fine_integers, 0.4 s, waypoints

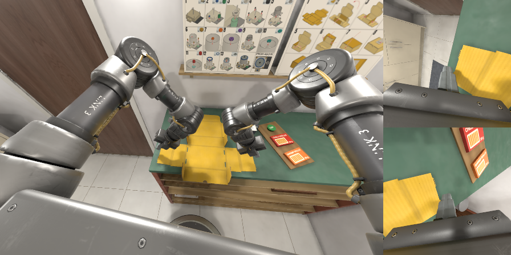R 501 -239 65, 7 -59 -80, 8 -80 59, 0. L 452 245 65, -6 59 -80, 8 -80 -59, 0. Base. Camera 142 15 626, 64 12 -76, 19 -98 0
50109,-23918,6491,25034,1247,533,0,45237,24535,6528,-25025,-1255,386,0,0,0,0

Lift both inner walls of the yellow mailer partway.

50196,-25340,4138,27804,1376,333,0,45156,26009,4127,-27783,-1390,249,32,10,0,2
